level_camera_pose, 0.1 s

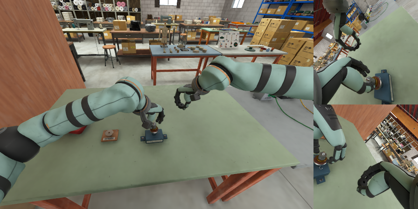R 111 311 375, 0 100 0, -53 0 85, 19, tips 13 24 104, 20 55 105, 6 55 105. L 3 349 307, 0 100 0, -69 0 -73, 27, tips 13 -20 105, 20 -60 105, 5 -59 105. Base. Camera 444, 2 64 77, 100 -3 0
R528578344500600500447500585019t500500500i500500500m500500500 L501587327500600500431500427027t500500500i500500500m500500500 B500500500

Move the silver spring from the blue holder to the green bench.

R528578344500600500447500585004t501511497i499494499m500494498 L500590327500600500432500427027i500501500
